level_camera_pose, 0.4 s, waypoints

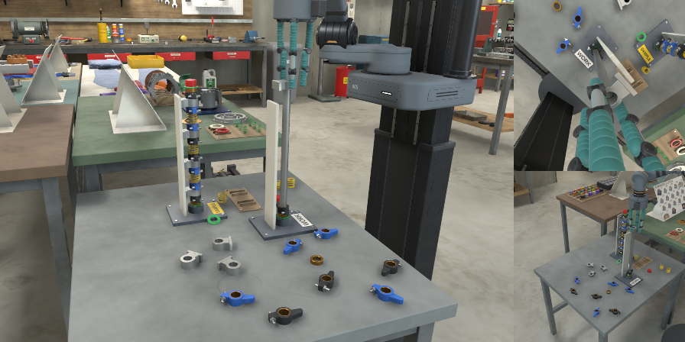R 87 145 1044, 0 100 0, -92 0 -38, 39. Base. Camera 529, 0 34 94, 100 -1 0
R522536511500600500408500462039 B500500500

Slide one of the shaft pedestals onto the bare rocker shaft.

R522572511467594487414465464032
